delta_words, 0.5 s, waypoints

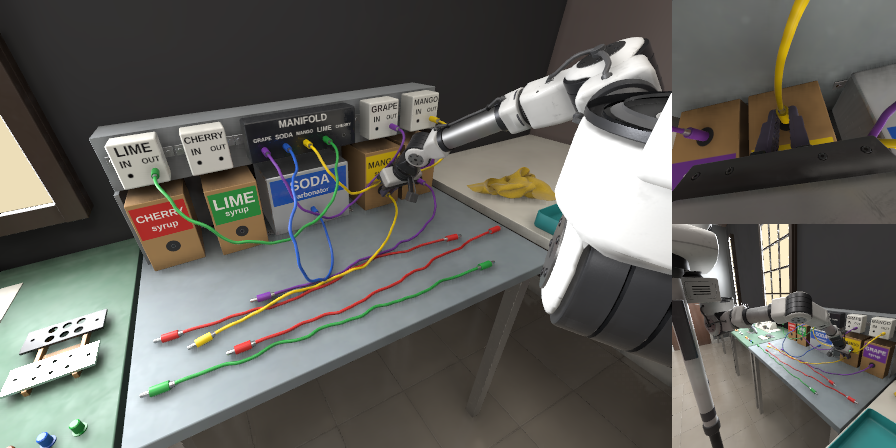R 134 432 852, -26 78 58, -91 1 -41, 14. Base. Camera 499, -3 54 84, 100 5 0

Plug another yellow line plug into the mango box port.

R left 8 away 18 tipnear 2 close 14 B500500500
